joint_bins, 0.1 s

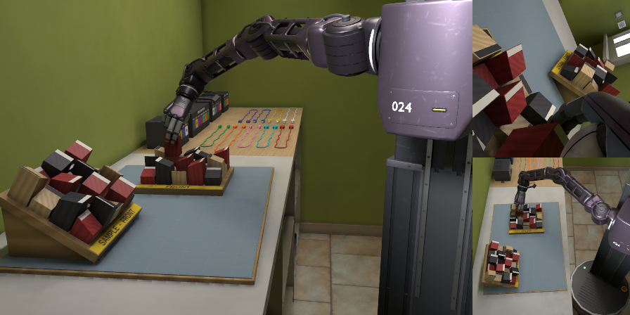R joints 71 115 -120 47 -2 70 39, 94 -688 131, 22 -31 -93, 82 57 1, 34, tips 12 16 104, 20 62 105, 6 63 105, -9 35 47, -18 35 43. Torso joints 666. Base. Camera 877 276 393, -71 -66 -25, -67 74 -2

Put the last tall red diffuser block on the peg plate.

128 128 128 128 128 128 128 60 128 128 128 128 128 128 128 128 128 128 128 128 128 128 128 128 128 128 128
